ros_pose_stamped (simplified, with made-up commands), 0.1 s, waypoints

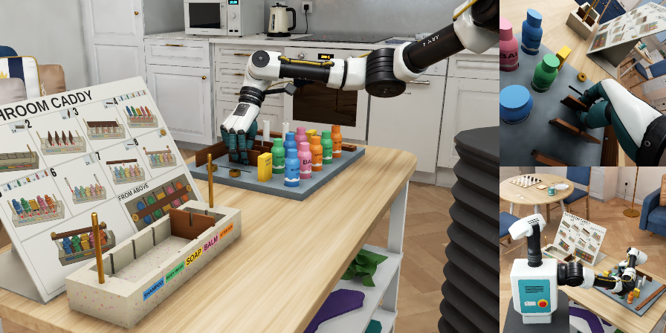R 457 -565 33, -1 1 -100, 72 69 0, 0, tips 15 39 124, 24 54 126, 6 54 125, -10 40 61, -21 39 55. Base. Camera 749 636 429, -23 -92 -32, -97 25 -1
pose: {position: {x: 0.4567, y: -0.5654, z: 0.0328}, orientation: {x: -0.391, y: -0.920, z: -0.001, w: 0.005}}
gripper: {position: 0.0000}
thumb: {thumb_x: 0.0150, thumb_y: 0.0391, thumb_z: 0.1237}
index: {index_x: 0.0245, index_y: 0.0535, index_z: 0.1256}
middle: {middle_x: 0.0057, middle_y: 0.0539, middle_z: 0.1248}
ring: {ring_x: -0.0096, ring_y: 0.0404, ring_z: 0.0614}
little: {little_x: -0.0209, little_y: 0.0393, little_z: 0.0552}
base: {forward: 0.0000, left: 0.0000, turn_left: 0.000}

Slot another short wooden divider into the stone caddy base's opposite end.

pose: {position: {x: 0.4569, y: -0.5653, z: 0.0324}, orientation: {x: -0.386, y: -0.923, z: 0.002, w: 0.003}}
thumb: {thumb_x: 0.0173, thumb_y: 0.0578, thumb_z: 0.1159}
index: {index_x: 0.0216, index_y: 0.0430, index_z: 0.1215}
middle: {middle_x: 0.0055, middle_y: 0.0456, middle_z: 0.1206}
ring: {ring_x: -0.0096, ring_y: 0.0405, ring_z: 0.0589}
little: {little_x: -0.0207, little_y: 0.0395, little_z: 0.0534}
base: {forward: -0.0001, left: -0.0004, turn_left: 0.000}
